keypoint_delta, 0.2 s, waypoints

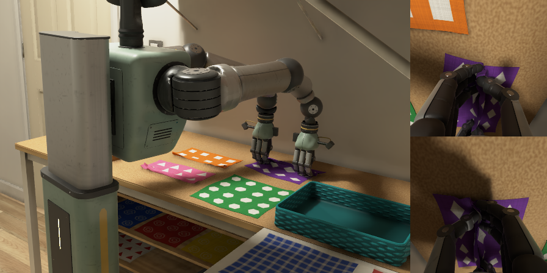R 374 576 1561, 0 100 -1, -61 -1 -79, 1, tips 0 -8 143, 23 5 145, 0 11 146, -23 5 144. L 235 572 1672, 0 100 0, 61 0 79, 0, tips 0 7 144, 23 -2 144, 0 -11 148, -23 -2 144. Base. Camera 1373, 1 28 96, 100 -3 0

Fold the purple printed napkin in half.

R500500499497500498503500506t500508496i500498499m500492498r500499500 L500498499497500498503500506t500491496i500501499m500511496r500502499 B500500500
